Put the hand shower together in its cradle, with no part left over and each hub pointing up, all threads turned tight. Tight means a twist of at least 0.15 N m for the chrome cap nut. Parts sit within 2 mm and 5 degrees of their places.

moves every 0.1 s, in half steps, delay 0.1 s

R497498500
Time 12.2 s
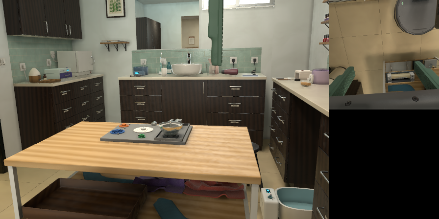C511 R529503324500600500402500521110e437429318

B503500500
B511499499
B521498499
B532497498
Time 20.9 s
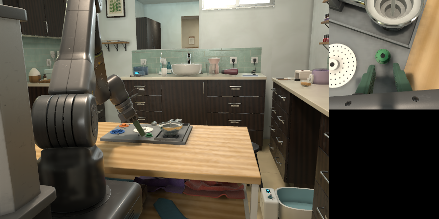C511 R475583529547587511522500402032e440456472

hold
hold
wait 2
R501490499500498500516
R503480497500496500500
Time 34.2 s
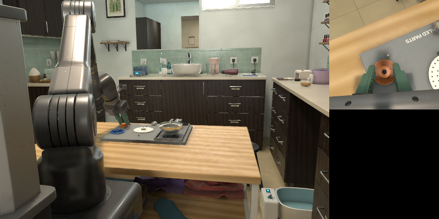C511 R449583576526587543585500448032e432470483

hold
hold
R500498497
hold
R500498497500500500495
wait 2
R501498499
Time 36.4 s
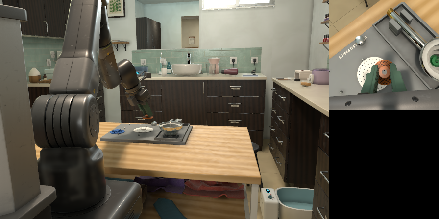C511 R483567548538587533566500425020e446452467

R581478431500522500500
R577480435501520499500
R564486445500514497500
R548494458499508499500
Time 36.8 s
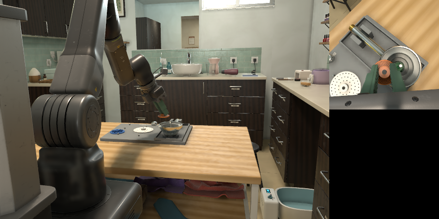C511 R500563534542586527554500416020e454446459

R527504476
R511512489500502500500
R501510496
hold
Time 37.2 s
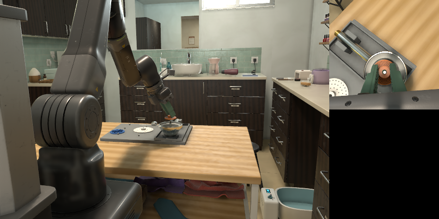C511 R505564530543586526551500414020e458446457

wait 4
R499498499
hold
hold
R499500499
R499504499
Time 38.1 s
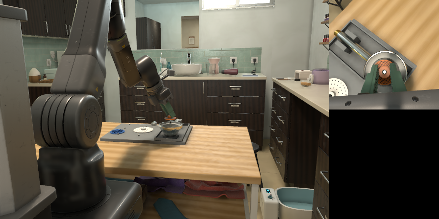C511 R505564530543586526551500414020e458446458

R499506499
R501506499
R500506497
R500508497
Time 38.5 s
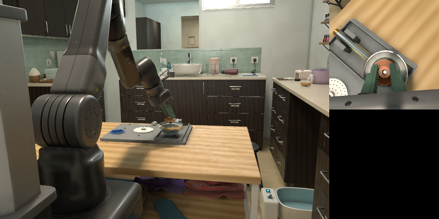C511 R505566530543586526552500414020e458447458

R500508497
R500510497
R499510499
R500510500
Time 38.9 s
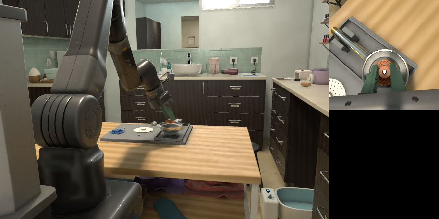C511 R505568530543586526551500414020e458447460

R500508500
R500508497
R500508497
R499510499
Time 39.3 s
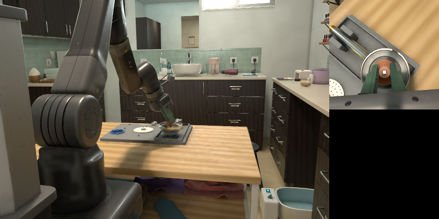C511 R505570530543586526551500414020e459449461

R499510499
R500510497
R500510497
R499510499
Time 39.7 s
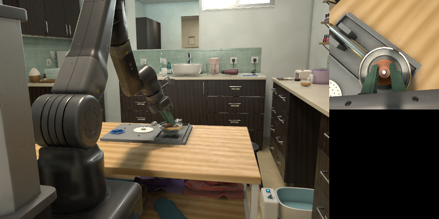C511 R505573530543586526551500414020e460450463

R499508499
R499508499
R500510497
R500510497
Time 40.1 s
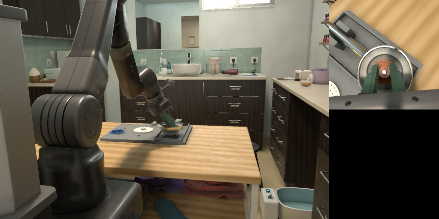C511 R505575530543586526551500414020e460451464

R499510499
R499508499
R501506499
R501504499
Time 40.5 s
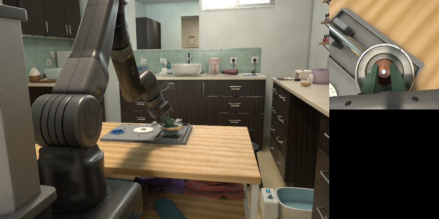C511 R505577530543586526551500414020e461452466

R499500499
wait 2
R499498499500500500510
R500498497500500500505
hold
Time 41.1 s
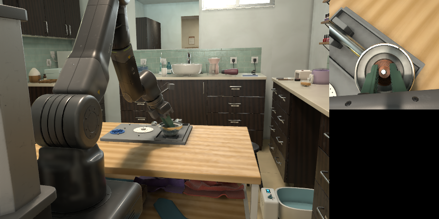C511 R505578530543586526551500414020e461453466

hold
R500500500
hold
hold
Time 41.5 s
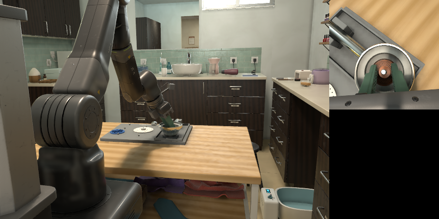C511 R505578530543586526551500414025e461453466

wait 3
R500486497
R499470499500500500507
R496448499
R492432500500498500500
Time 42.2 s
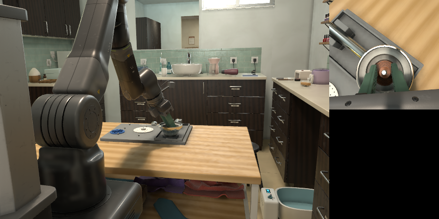C511 R505575530543586526552500414025e460451464

R473432507500492500500
R450444512500484500500
R425472521500478500500
R409498525499478501500
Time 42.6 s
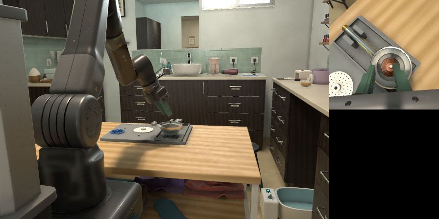C511 R499561531541587529557500418032e455444456

R402512526499478501500
R402514526500478500500
R401514525500480500500
R401514525499480501500
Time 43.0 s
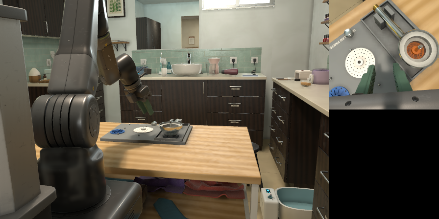C511 R479563538536587534570499429032e446445457

R402514526500478503500
R404516525500478503500
R409520525499478501500
R422526523500480500500
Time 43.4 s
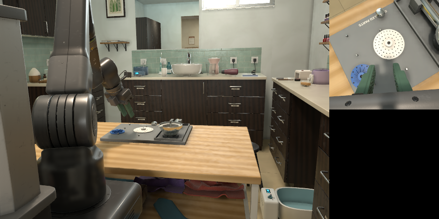C511 R457566544529587539580500441032e437447460

R450536521501486501500
R476540515501492501500
R493532510
R500518503
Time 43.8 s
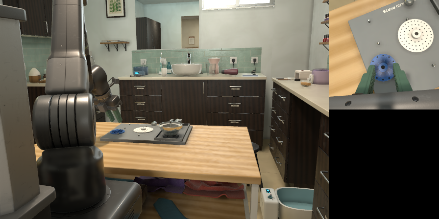C511 R445574549525587542586499450032e432453466

R503506500
hold
hold
hold
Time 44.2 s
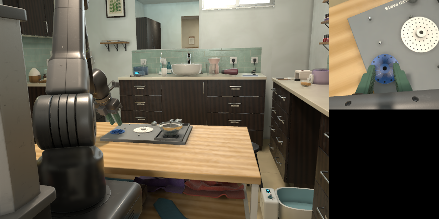C511 R445577550525587542587500450032e432454468

hold
hold
R503498497
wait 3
R500506500
R501514501
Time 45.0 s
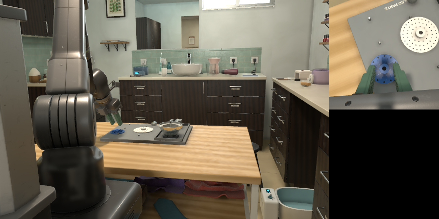C511 R445577549525587542587500450032e432454468

R503522503
R504524504
R503520503
R501512501500500500484
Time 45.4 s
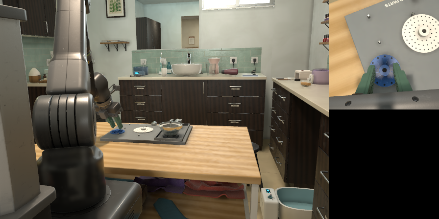C511 R445581551525587542586500450032e432457471

R501506499
hold
R503500497
hold
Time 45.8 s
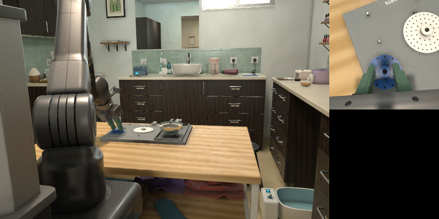C511 R445583551525587542587500450032e432458473

hold
hold
R501498499500500500495
hold
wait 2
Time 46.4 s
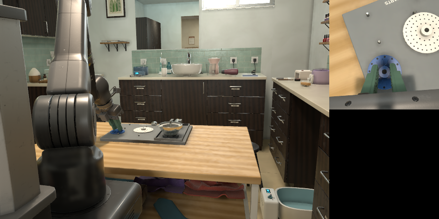C511 R446583551525587542587499450020e432459473

R500486497
R504470496
R517444492500506500500
R534426486500514500500
R560430478500520500500
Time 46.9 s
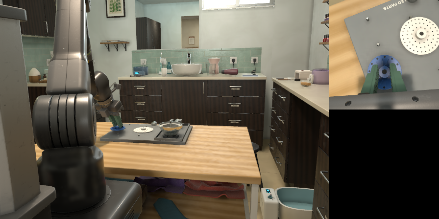C511 R446579551525587542586500449020e433455469

R582446469500524500500
R596462464500524500500
R601472463500524500500
R604476463500522500500
